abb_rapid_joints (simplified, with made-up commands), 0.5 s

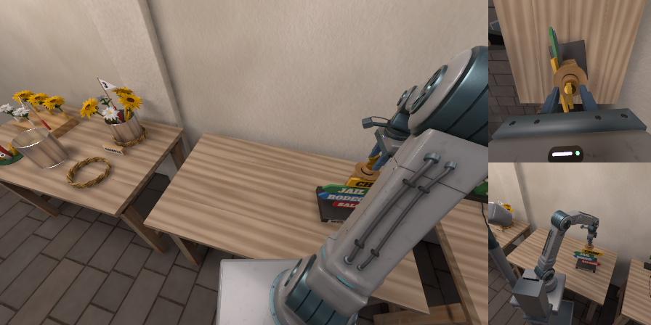R joints 41 19 4 102 -2 58 64, 437 -298 318, 0 -1 -100, 98 -19 0, 40. Torso joints 555. Base. Camera 2 150 805, 66 0 -75, -1 -100 0
MoveAbsJ [41.0,19.4,3.5,102.1,-1.8,58.4,64.4], v10, fine, tool0;
g_MoveTo 39.8;
Set_torso [555.2];
Set_base [0.0,0.0,0.0];

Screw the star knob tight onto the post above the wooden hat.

MoveAbsJ [41.0,14.4,3.2,100.3,-1.0,63.4,63.8], v100, fine, tool0;
Set_base [0.1,0.0,0.0];
